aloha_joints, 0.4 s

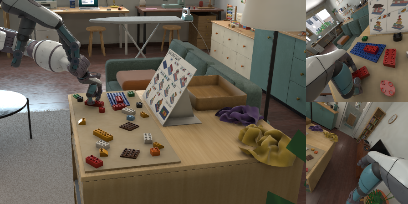R joints 108 66 -47 113 -102 101 -141, 632 -366 485, -1 0 -100, 100 0 -1, 119, tips 21 -14 152, 30 130 154, 6 130 155. L joints 49 76 -42 110 38 -92 106, 590 592 23, -1 1 -100, -27 -96 -1, 13, tips 24 -34 133, 26 -80 135, 9 -55 89. Torso joints 491. Base. Camera 909 -1314 736, -1 94 -35, 100 2 2
[0.862, 1.326, -0.737, 1.925, 0.655, -1.611, 1.847, 0.11, 0.024, -0.034, 0.133, 0.026, -0.080, 0.135, 0.009, -0.055, 0.089, 1.877, 1.154, -0.819, 1.971, -1.785, 1.754, -2.454, 1.00, 0.021, -0.014, 0.152, 0.030, 0.130, 0.154, 0.006, 0.130, 0.155, 0.491, 0.000, 0.000, 0.000]

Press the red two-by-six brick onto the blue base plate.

[0.884, 1.387, -0.708, 1.920, 0.700, -1.504, 1.673, 0.00, 0.024, -0.038, 0.132, 0.026, -0.075, 0.134, 0.009, -0.055, 0.087, 1.877, 1.154, -0.819, 1.972, -1.785, 1.755, -2.454, 1.00, 0.021, -0.014, 0.152, 0.030, 0.130, 0.154, 0.006, 0.130, 0.155, 0.491, 0.000, 0.000, 0.000]
